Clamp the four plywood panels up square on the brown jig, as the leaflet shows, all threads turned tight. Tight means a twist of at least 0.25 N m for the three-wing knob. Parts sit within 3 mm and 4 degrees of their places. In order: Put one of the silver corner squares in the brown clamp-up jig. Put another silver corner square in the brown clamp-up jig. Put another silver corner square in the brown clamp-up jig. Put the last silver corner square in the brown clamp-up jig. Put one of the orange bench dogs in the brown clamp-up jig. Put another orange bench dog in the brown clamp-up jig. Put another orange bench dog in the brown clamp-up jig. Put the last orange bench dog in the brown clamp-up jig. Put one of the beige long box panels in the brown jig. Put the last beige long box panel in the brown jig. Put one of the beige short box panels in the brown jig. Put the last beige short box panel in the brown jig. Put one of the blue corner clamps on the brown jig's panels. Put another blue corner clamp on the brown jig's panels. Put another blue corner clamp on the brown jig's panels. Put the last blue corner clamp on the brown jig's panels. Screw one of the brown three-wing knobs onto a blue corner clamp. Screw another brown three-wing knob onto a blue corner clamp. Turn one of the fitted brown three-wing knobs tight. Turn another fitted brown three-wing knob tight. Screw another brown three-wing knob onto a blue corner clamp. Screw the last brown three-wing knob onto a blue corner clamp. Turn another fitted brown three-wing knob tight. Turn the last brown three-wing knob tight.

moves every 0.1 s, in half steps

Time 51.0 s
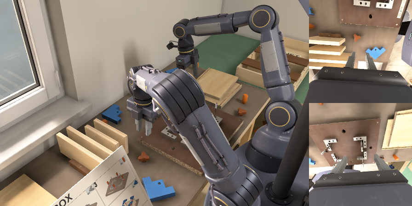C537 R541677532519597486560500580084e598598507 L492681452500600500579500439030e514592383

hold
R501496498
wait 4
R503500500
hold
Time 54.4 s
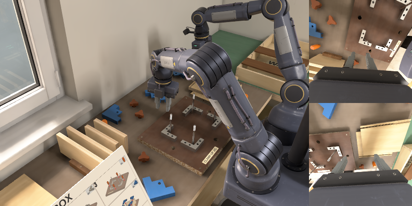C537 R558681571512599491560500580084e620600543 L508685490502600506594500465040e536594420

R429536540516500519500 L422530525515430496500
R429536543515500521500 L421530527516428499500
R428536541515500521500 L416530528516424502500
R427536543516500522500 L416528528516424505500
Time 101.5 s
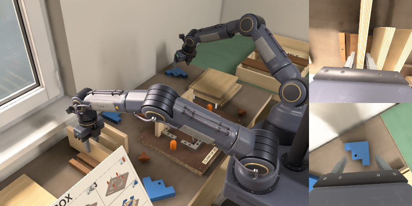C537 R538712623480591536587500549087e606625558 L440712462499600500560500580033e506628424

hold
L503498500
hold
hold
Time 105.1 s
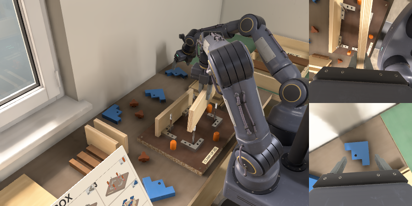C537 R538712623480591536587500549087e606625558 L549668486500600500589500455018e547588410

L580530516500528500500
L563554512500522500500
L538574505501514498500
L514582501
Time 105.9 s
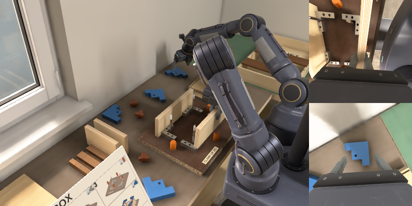C537 R538712623480591536587500549087e606625558 L563695489501600500580500440018e540593428

L501512498
hold
hold
hold
L500500500
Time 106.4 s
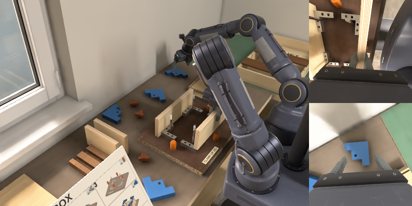C537 R538712623480591536587500549087e606625558 L563697490500600500580500440018e540593429

L499506502
L500508503499500502500
L502506501
L503506500
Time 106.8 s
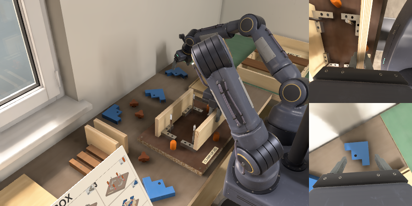C537 R538712623480591536587500549087e606625558 L563699490500600500580500440018e540594431

L501508498
L501508498
L502506497
L502506497
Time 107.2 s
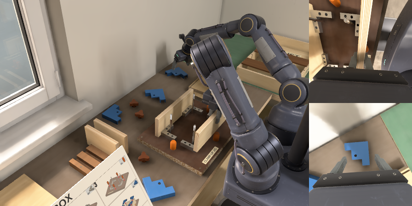C537 R538712623480591536587500549087e606625558 L563701490500600500580500440018e539595433

L502508497
L501508498
L501508498
L500508497
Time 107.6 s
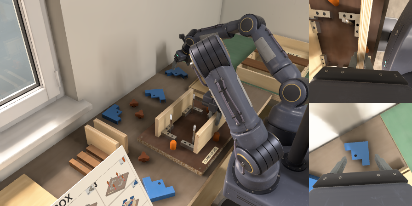C537 R538712623480591536587500549087e606625558 L563704490500600500580500440018e539595435

L500508497
L501506498
L501506498
L501508498
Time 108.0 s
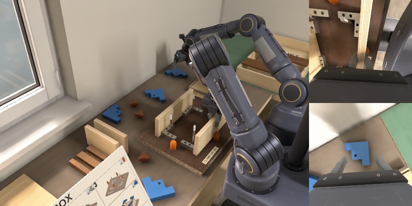C537 R538712623480591536587500549087e606625558 L563706490500600500580500440018e539596436

L501508498
L500506497
L500506497
L500504497
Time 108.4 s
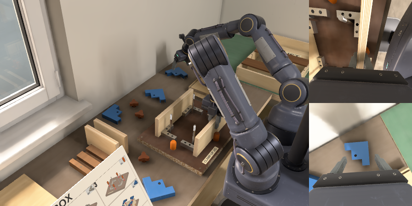C537 R538712623480591536587500549087e606625558 L563708490500600500580500440018e538597438

L501500498
hold
hold
L501498498
hold
hold
hold
L501500498500500500512
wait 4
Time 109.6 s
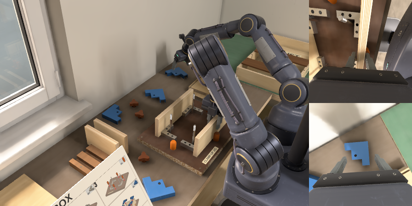C537 R538712623480591536587500549087e606625558 L564708490500600500580500440030e538597438

L500498497
L500492497
L500476497
L500454497
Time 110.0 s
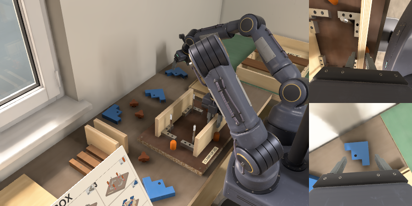C537 R538712623480591536587500549087e606625558 L563704490500600500580500440030e538596436

L497430498
L485420497502494501500
L455434490500482500500
L427458484500470500503
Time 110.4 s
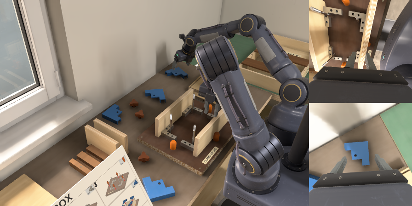C537 R538712623480591536587500549087e606625558 L556690489500600500585500448030e541592424

L411480482500466500500
L409494483500464500500
L406502483500462500500
L407504482499464502500
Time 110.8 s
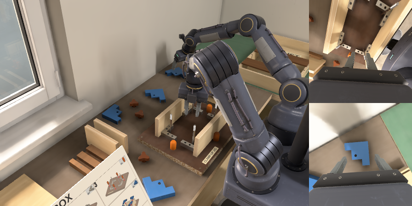C537 R538712623480591536587500549087e606625558 L539688486500600500595500470033e540592417

L405506480499462502500
L407506482500462500500
L407504482500464500500
L407504482500464503500
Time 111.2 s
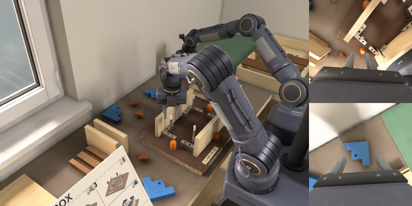C537 R538712623480591536587500549087e606625558 L517690482500600500600500498033e536594416

L406506483500462503500
L406506483500462500500
L407506482500464500500
L409504483499464502500
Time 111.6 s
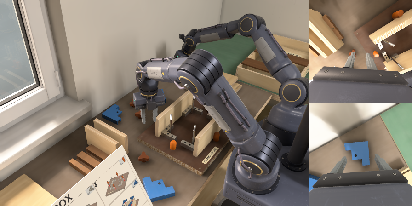C537 R538712623480591536587500549087e606625558 L496691479500600500596500527033e530598417

L409504483500464503500
L407504482502462501500
L406504483500462500500
L409506483500464500500
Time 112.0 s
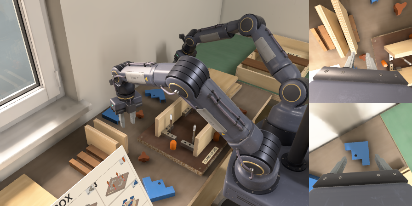C537 R538712623480591536587500549087e606625558 L472693475500600500583500556033e523604421

L409506483500464503500
L411504482500464503500
L422502485500468500500
L437502488500474500500
